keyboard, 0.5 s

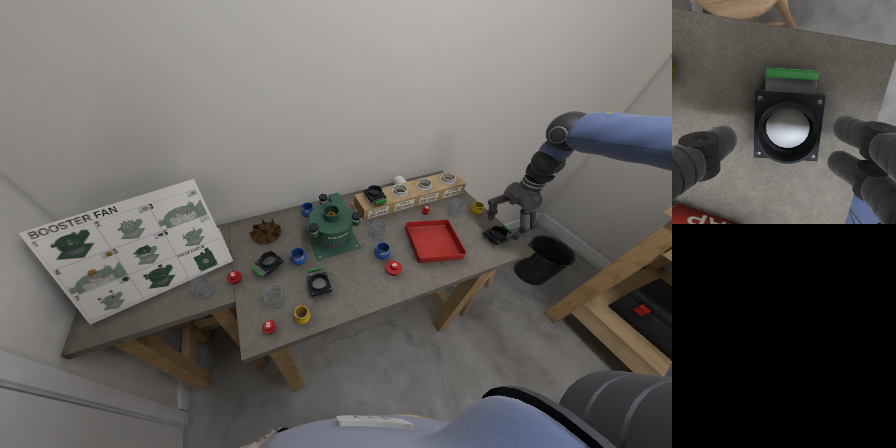R 596 662 620, 0 100 1, 43 1 -90, 74, tips 0 -49 176, 15 47 178, -15 47 178. Base. Camera 1535, 0 73 69, 100 1 0

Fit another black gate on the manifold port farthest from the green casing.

> a2 f19 s3 x8 thumb 0 5 0 index 0 -5 0 middle 0 -5 0
